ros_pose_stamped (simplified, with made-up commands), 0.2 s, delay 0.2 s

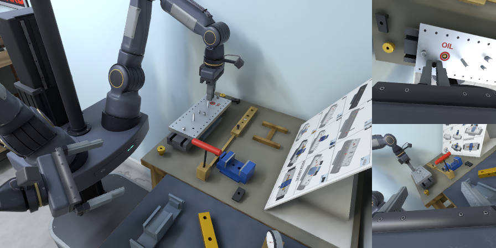R 395 -207 149, 34 93 -17, 83 -38 -40, 110. L 385 294 76, 0 0 -100, 10 -100 0, 8. Base. Camera 729 -433 547, -42 68 -60, 84 54 2
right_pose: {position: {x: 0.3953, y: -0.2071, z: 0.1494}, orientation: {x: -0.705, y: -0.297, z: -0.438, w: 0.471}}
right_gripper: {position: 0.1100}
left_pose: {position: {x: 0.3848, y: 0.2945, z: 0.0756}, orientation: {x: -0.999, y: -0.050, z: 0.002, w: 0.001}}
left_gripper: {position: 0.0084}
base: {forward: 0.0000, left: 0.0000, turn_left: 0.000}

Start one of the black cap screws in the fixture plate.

right_pose: {position: {x: 0.3955, y: -0.2070, z: 0.1493}, orientation: {x: -0.705, y: -0.298, z: -0.439, w: 0.471}}
left_pose: {position: {x: 0.3850, y: 0.2948, z: 0.0761}, orientation: {x: -0.913, y: 0.409, z: 0.002, w: 0.002}}
left_gripper: {position: 0.0000}
base: {forward: -0.0001, left: -0.0001, turn_left: 0.000}
